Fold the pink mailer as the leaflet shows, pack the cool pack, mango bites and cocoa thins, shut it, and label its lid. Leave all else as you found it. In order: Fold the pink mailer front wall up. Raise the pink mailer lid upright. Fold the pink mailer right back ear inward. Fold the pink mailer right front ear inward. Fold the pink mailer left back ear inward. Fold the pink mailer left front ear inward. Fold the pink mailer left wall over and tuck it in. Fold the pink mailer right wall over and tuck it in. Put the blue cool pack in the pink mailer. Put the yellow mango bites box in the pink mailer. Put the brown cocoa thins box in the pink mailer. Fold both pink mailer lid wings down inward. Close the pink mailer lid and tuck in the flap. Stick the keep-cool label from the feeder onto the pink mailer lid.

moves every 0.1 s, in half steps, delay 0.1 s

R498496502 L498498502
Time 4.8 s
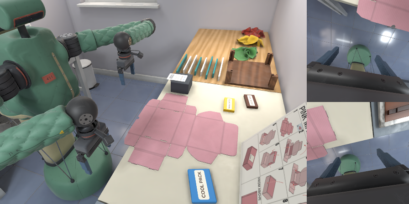C537 R443641360500600500464500407110e330601305 L456638491500600500464500407110e481602612

R498494502 L498496502
R500488502e512494502 L498488502e502494498
R500478504e512484502 L500478502e502486498
R498468504e510472502 L500470502e502476498
R498460502e510470502 L498462504e502472498
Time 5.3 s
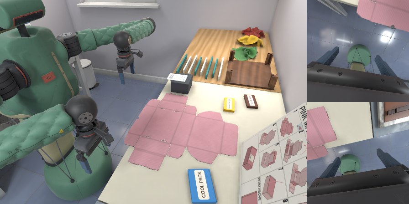C537 R443639360500600500464500407110e330600305 L456636491500600500464500407110e481600612

R498452502e510464500 L498452502e502464498
R498448502e512460502 L498450502e504460496
R500446502e512456502 L498448502e504458498
R500448502e512454502 L498450502e502458496
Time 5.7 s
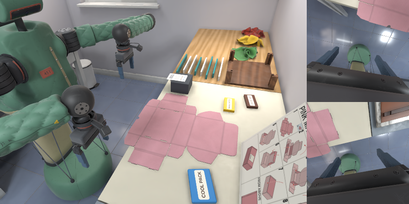C537 R443630360500600500464500407110e330592305 L456627491500600500464500407110e481592612

R498456504e512460502 L498456502e502464498
R498458504e510464500 L498460502e502468498
R498456502e510462502 L498458504e502466498
R500456502e510460500 L498458502e502464498
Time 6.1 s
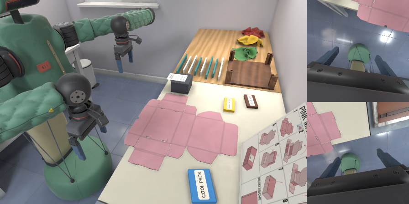C537 R443621360500600500464500407110e330583305 L456618491500600500464500407110e481583612

R498454502e512460502 L498456502e502462498
R498454502e512462502 L498456502e502464496
R498464502e512468502 L500464504e502472498
R500460504e510462500 L500460502e502466498
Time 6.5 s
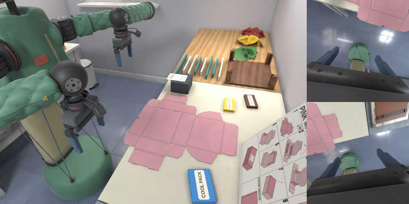C537 R443611360500600500464500407110e330573305 L456608491500600500464500407110e481573612

R500450504e514456502 L498452502e502458498
R498448504e512456502 L498450502e502456496
R498456502e512464502 L498456504e502466498
R498458502e512464502 L498458504e502468496
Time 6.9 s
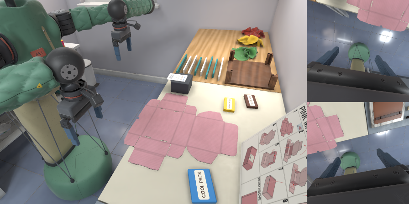C537 R443603360500600500464500407110e330565305 L456600491500600500464500407110e481566612

R500456502e510460500 L498458502e502464498
R498454504e512458502 L498456502e504462498
R498450504e512456502 L498452502e502458496
R498454502e512462502 L498454504e502464496
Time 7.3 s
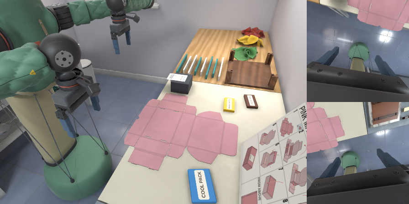C537 R443595360500600500464500407110e330557305 L456592491500600500464500407110e481557612

R498460502e512466502 L498460504e502468496
R498458502e512464502 L498460502e504466498
R498452504e512458502 L498454502e504460498
R498450504e514454502 L498450502e502458498
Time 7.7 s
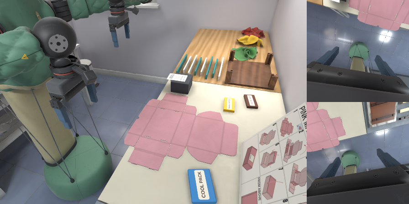C537 R443586360500600500464500407110e330549305 L456584491500600500464500407110e481549612

R498452504e512456502 L498454504e502462498
R498456502e512462502 L498458504e502464496
R498462502e512464502 L498462502e504468498
R500468502e512466502 L500468502e504470498
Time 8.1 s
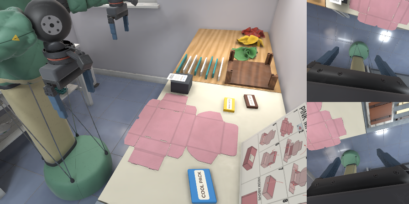C537 R443576360500600500464500407110e330537305 L456574491500600500464500407110e481538612

R500478504e510474502 L500480502e504484498
R498488504e512490502 L498490504e502496498
Le502506496
hold
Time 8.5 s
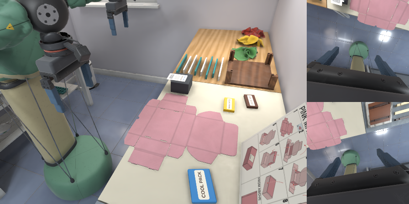C537 R443573360500600500464500407110e330534305 L456571491500600500464500407110e481535612

hold
hold
hold
B503501492
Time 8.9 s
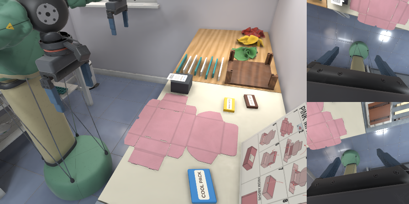C537 R443573360500600500464500407110e330534305 L456570491500600500464500407110e481535612

B509502477
B516504459
B522505445
B525506438
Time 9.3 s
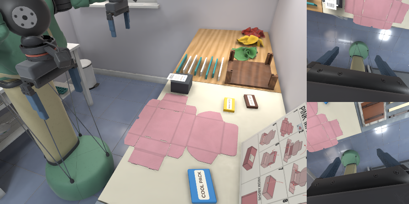C537 R435573350500600500457500410110e321534305 L459570480500600500457500410110e491535601

B526506438
B522505445
B516504458
B509502477
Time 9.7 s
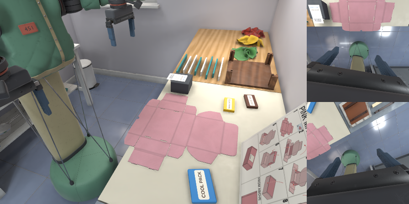C537 R419574330500600501443500418110e298534306 L464571454500600501443500418110e515535570

hold
hold
L502498502
hold
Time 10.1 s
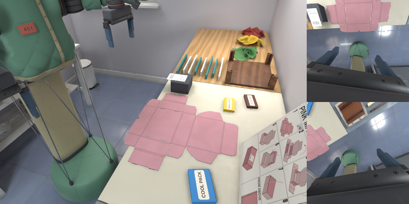C537 R415573329500600500441500420110e292534307 L463570452500600500441500420110e520535562

hold
hold
hold
hold
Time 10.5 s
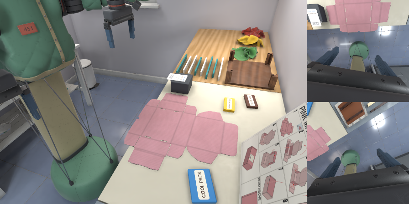C537 R416573328500600500441500420110e292534307 L463570451500600501441500420110e520535561

R507508522500492500500 L508516500498508502494
R517526540498482500494 L520540491498516506482
R530546561498472500500 L533568481498526510500
R538556577498464500490 L543584475496534512489
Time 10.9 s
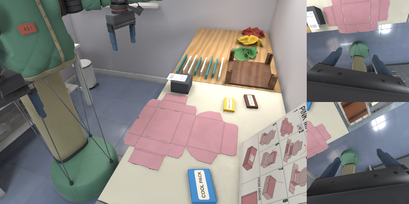C537 R418577333500600500447500415110e295535306 L466576450497600500435498424092e520538563

R542564587498460500500e576524492 L547596471494538512500
R543564589498460498496e578520494 L547596473494538512488
R538562587498460498500 L543594473494538512500e498550496
R536560585498460498496 L541592475494538512488
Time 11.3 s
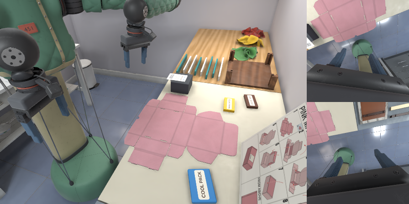C537 R427591350500600498473498404096e307539305 L476596443487599499418489444069e519550564

R538562587500458500500 L543592473496538512500
R540564587500458500496 L545594473496538512489
R542566587498458498500 L547594471494538514500
R540562585498460498496e590534511 L547594473494536514488
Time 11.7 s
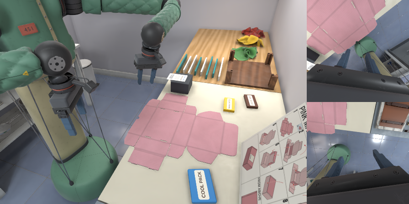C537 R436606369501600497506497400088e328547305 L486618436476597501407478472046e518563560

R538562585498460498500e595532517 L545594473494538512500
R538562587498460500496e599536521 L543592473494538510488
R538564585498460500500e599538525 L543592473496538512500
R540564585500460498496 L545592473496538512489
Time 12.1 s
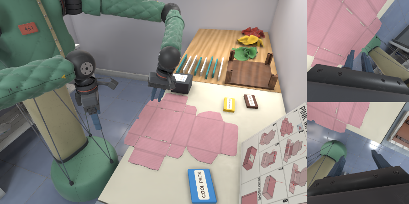C537 R444618385502600496530496405080e342551308 L495635431469595505405469495022e517569556

R540564585500460498500 L547594473494538512500
R538562583498460498496 L543592473494538512489e492544432
R540562587498458498500 L541594473496536512500e490542426
R538562585498460498496 L537590477496532508500
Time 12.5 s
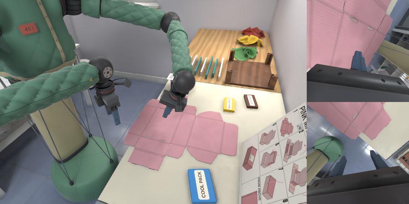C537 R454633404504600496560495420072e365561316 L506658425461591513412459524000e516580541

R538562583498460498500 L522578487496520504500
R538564585498458498496e588536554 L508562494
R540562585500460498500e584534556 L500538500
R538562585500460500497e580536558 L498518500
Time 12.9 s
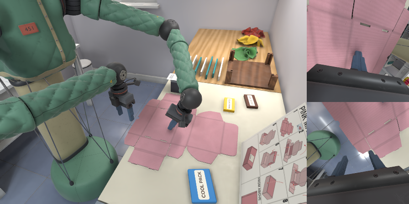C537 R463647422506600496580493441064e383568327 L509671423460590515416457533000e514586536

R536564579498462500500e572540558 L498512502
R534562571498466498500e564540558
R525562549500476498500e543536545
R513560528500486498500
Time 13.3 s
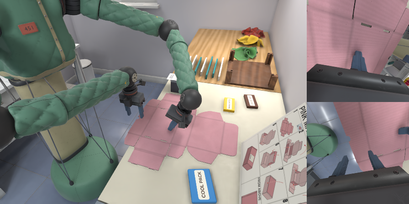C537 R469661436506600497592493462061e396575338 L509671423460591515416458533000e513586535

R504544510500494498500
R498530504
R498514498
hold
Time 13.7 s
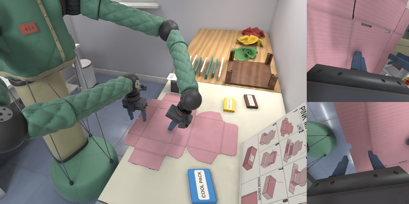C537 R470668438507600497593492464061e397579340 L509671423460590515416457533000e513586535

hold
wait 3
R496496498
R496494498
hold
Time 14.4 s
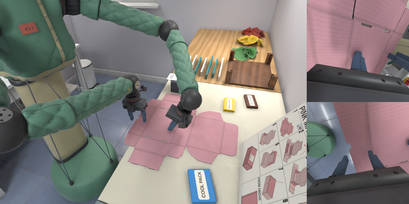C537 R470668438507600497593492464061e397579340 L509671423460590515416457533000e513587535

hold
hold
R500508500500500498500 L498514500
R500518500498500496500 L498518500
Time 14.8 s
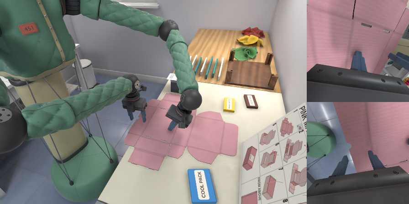C537 R470668437508600497593492464061e397580340 L509671423460590515416457533000e513587535

R500524500498500494500 L498520500
R502524498498500492500 L498522502
R506516496
R512506494
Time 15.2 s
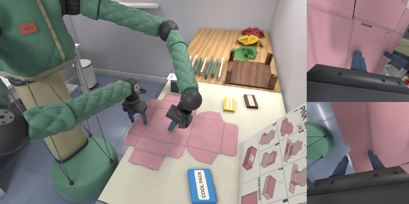C537 R471673437512599495592488464061e396582341 L509671423460590515416457533000e513587535

R518502491
R518500491 L498524500500500498500
R514492492 L496524502
R510482494
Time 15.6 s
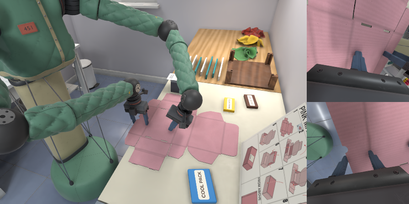C537 R473673437512599495593488464062e397582341 L510671422460590515416457533000e513587534

R510468494500500498497 L490524504
R512456494e508472496
R522448489
R532442487498500496492
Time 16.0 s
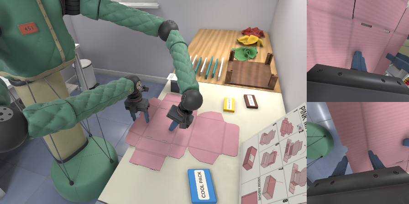C537 R474667436511599496593488464062e397579340 L510671422460591515416458533000e513587534

R544446483496500492500
R553454478494500484493
R551466479491500474500
R545474481489500468491
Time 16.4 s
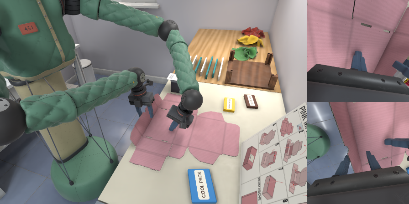C537 R483658433516598493592482465050e399573340 L510671422461591515415458533000e513587535

R540486483487500464500
R536496483487500464490
R532510485487500466500e500512504
R530522487487500468493
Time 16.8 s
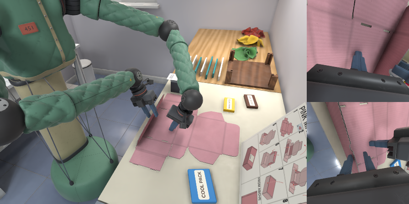C537 R491656430539591485585459467032e399572339 L510671422461591515415458533000e513587535

R526530489491500478500
R518534491496500488500
R510524494
R502514498500500498500
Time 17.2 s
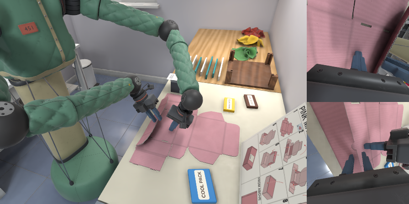C537 R496661428551584480579446470024e399576341 L510671422461591515415458533000e513586535

hold
hold
hold
hold
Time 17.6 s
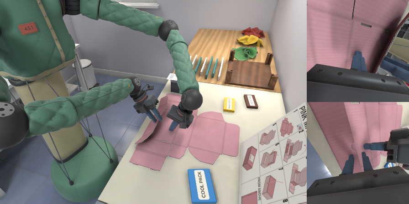C537 R496661428551584480578445470024e399577341 L510671422461591515415458533000e513587535

hold
hold
hold
hold
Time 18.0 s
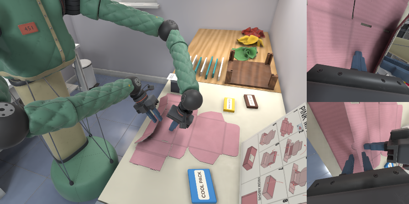C537 R496661428551584480578445470025e399577341 L510671422461591515415458533000e513587535

hold
R492492502502500506500
R484476504504500514500
R468464509511500530500
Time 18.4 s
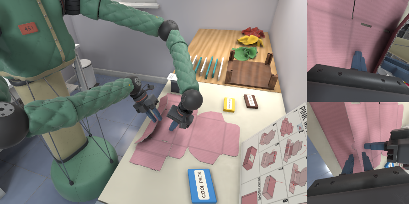C537 R495660428549585481580447470026e399576341 L510671422461591515415458533000e513587535

R456462515517502542500
R453456519521510541500e504472494
R462452517523520529500e500486496 L486520504
R494450512520534509500e496500496 L488502504
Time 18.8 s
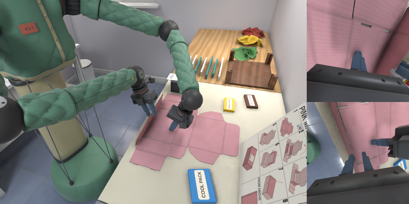C537 R488653431526596490588472461025e400570339 L510671422461591515415458533000e513586535

R528454505520550493500 L494480504500500500511
R556468504518556485500 L526464499498500496500
R570484502517558481504 L566456492496498490524e509472482
R578500500517558481500 L594464485496498486500
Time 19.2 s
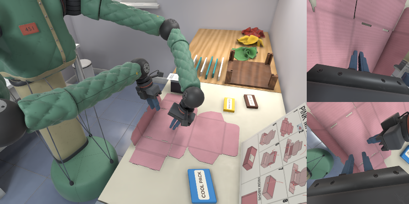C537 R498645432529596494564476427026e400574341 L516666422463592513414461533024e515583536

R584512496517560481513 L604478483496500484512
R590526489517558481500e523554545 L606486483495500482500
R594536483515554482510 L608488483493500482513
R594542481516552484500 L607488481493500482500
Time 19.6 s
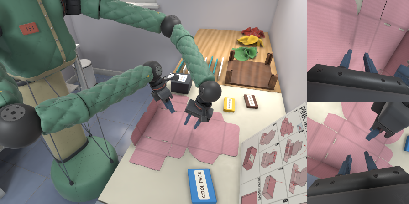C537 R514649430536593493531480407047e403582346 L536663419472596511411470534046e516579532

R594544481516552484510 L611488481493500482513e498490444
R594546481514550484500 L610486483493500482500e498488442
R594546481514550484510 L610486483493500482512e496492436
R591544479514548484500 L606488483494500484500e492498430
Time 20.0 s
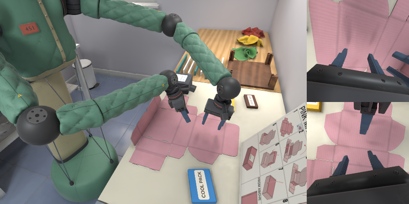C537 R536660426543589487489491401068e409595361 L561661415484599506408483535074e516575524

R587544479514546484500 L604490483494500484506e490500424
R560542486510534488500 L580510486496500486500
R532540493504518492500 L554530490498500488500
R508530498500506496500 L524536493
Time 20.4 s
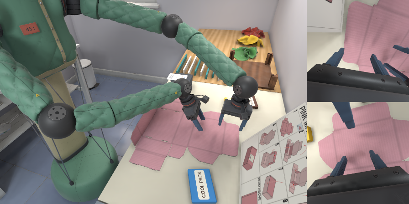C537 R549669423546587482465500406068e414602372 L579664412493600503407492536080e515575514

R500520498 L506530498
L496516498
R498508500500500500500
hold
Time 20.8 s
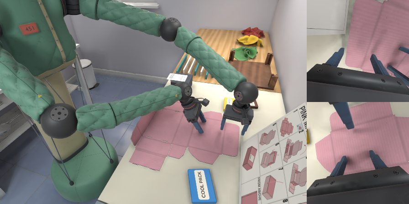C537 R550671423547586482464500407068e414603373 L580668412494600502407494536080e514577512

hold
L498498500
hold
L494494500
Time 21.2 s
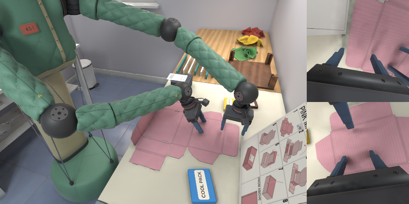C537 R550671423547587482464500407068e414603373 L580668412494600502407494536080e514578512

hold
hold
L498496500
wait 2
R498512500 L496506500
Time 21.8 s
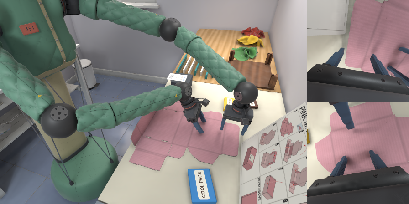C537 R550671423547587482464500407068e414603373 L580668412494600502407494536080e514578512

R498516500 L496514500
R496518500 L494522500
R496522500e509504518 L494520500
L488514502
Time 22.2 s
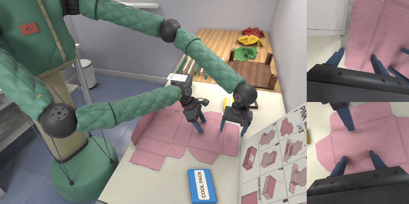C537 R550671423547586482464500407068e414603373 L580671412494600502407494536080e513579511

L482506507
L476506509
L474504509
L476496507
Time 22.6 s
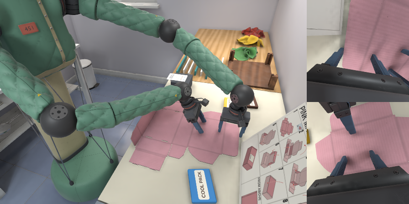C537 R550671423547586482464500407068e414602373 L578672412496600501407496536083e514580514

L478486507
L478472505e500492488
R502522496 L474462507502500506506
L464454511
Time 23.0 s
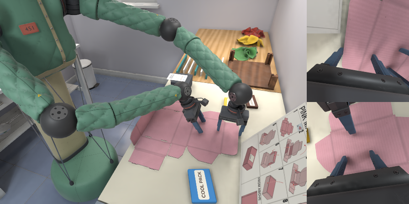C537 R549671423547587482464500407068e414602372 L577668413497600501407497536084e515577518

L454456515
L445464520
L441478520
L443492520
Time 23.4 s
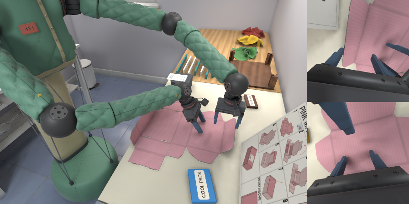C537 R549671423547587482464500407068e414602373 L571659415498600501406498535083e517573525

L452502515
L476498507e498502490
L506494496502502506524
L538498483500502500500
